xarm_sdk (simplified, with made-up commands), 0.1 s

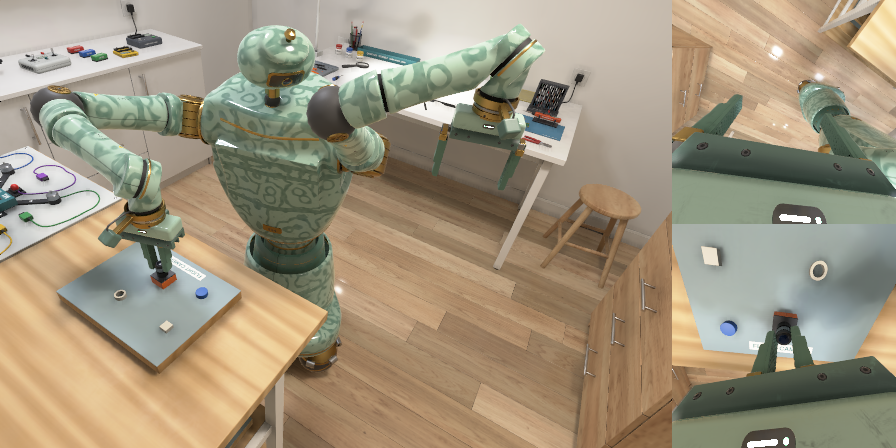R 523 -101 78, 0 1 -100, 6 -100 -1, 21. L 338 459 328, 0 0 -100, 0 -100 0, 110. Base. Camera 1012 351 694, -76 -14 -63, -26 96 9
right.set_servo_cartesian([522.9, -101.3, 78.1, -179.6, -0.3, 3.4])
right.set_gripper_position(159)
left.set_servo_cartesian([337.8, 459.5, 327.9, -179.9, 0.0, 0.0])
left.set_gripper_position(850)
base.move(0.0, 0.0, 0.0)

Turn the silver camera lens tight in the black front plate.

right.set_servo_cartesian([523.0, -101.5, 77.9, -179.6, -0.2, 2.4])
right.set_gripper_position(112)
left.set_servo_cartesian([337.9, 459.4, 327.9, -179.9, 0.0, 0.0])
base.move(0.1, 0.1, 0.0)
